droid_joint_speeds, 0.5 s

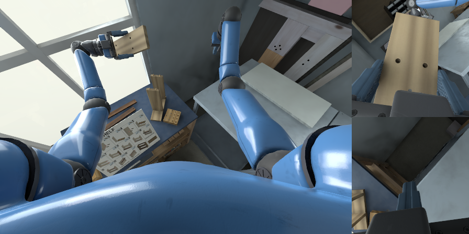R joints 5 63 57 1 -98 -1, 795 -276 1285, 37 -2 -93, -6 -100 0, 0. L joints 20 53 58 92 -98 -115, 709 214 1389, 20 -98 -2, -68 -12 -72, 89. Torso joints 835. Base. Head -2 62. Camera 95 -2 1742, 47 -2 -88, -4 -100 0

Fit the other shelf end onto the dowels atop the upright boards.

[0.00, 0.00, 0.00, 0.00, 0.00, 0.00, 1.00, -0.13, -0.08, 0.18, 0.45, -0.03, -0.33, 0.16, 0.000, 0.000, 0.000, 0.000, 0.00, 0.00]
